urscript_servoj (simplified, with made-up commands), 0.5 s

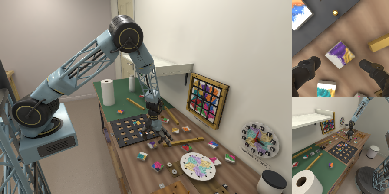R joints 29 48 23 115 -42 25 77, 630 -102 1030, 0 1 -100, 62 -78 -1, 78, tips 0 -52 176, 30 125 157, 0 49 178, -30 124 157. Torso joints 766. Base. Camera 120 -751 1734, 52 75 -42, 83 -56 1
servoj([0.5099, 0.8388, 0.4028, 2.0107, -0.7310, 0.4400, 1.3470])
rq_move(125)
set_thumb([0.000, -0.052, 0.176])
set_index([0.030, 0.125, 0.157])
set_middle([0.000, 0.049, 0.178])
set_ring([-0.030, 0.124, 0.157])
set_torso([0.766])
set_base([0.000, 0.000, 0.0000])

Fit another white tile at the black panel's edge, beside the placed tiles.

servoj([0.4694, 0.8856, 0.3514, 1.9988, -0.7519, 0.3905, 1.3694])
rq_move(112)
set_thumb([0.000, -0.056, 0.176])
set_middle([0.000, 0.053, 0.178])
